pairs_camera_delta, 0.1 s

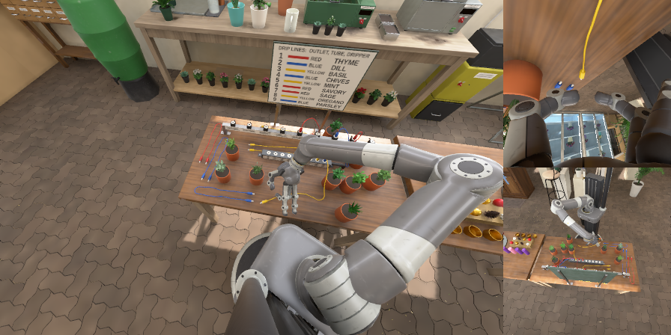R 109 121 814, -44 73 53, 44 68 -58, 24, tips 0 -25 158, 30 125 157, 0 23 160, -30 122 159. Base. Head 35 61. Camera 857, 0 -49 -87

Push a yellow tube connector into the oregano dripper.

position x=-22 y=+25 z=+18 rotation rx=-2.0 ry=-1.2 rz=+7.5 grip=-1 thumb thumb_x=+0 thumb_y=+0 thumb_z=+0 index index_x=+0 index_y=+0 index_z=+0 middle middle_x=+0 middle_y=+1 middle_z=+0 ring ring_x=+0 ring_y=+3 ring_z=-3 | base forward=+0 left=+0 turn_left=+0.0
